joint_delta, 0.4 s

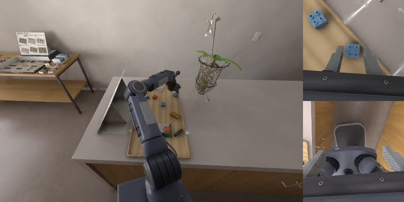R joints -41 18 1 59 -17 115 36, 368 -77 446, 0 0 -100, 0 -100 0, 110. L joints -81 -52 -108 65 -57 50 -14, 364 760 64, 45 22 -87, 45 -89 0, 38. Torso joints 580. Base. Head 76 44. Camera -9 82 678, 17 70 -70, 97 -24 0

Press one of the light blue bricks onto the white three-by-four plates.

L497475483508482471504500 B500500500
